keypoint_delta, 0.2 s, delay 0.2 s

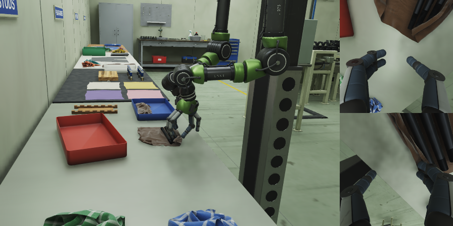R 97 472 1348, 6 100 2, -95 5 31, 90, tips 0 -54 146, 12 53 147, -12 52 147. L 47 421 1132, -31 94 -15, 84 34 43, 45, tips 0 32 146, 12 -30 146, -12 -30 147. Base. Camera 1316, 1 29 96, 100 -4 0

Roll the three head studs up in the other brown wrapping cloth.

R508502502504500499495501502t500500500i500500500m500500500 L500500500504502502496499498t500500500i500500500m500500500 B500500500
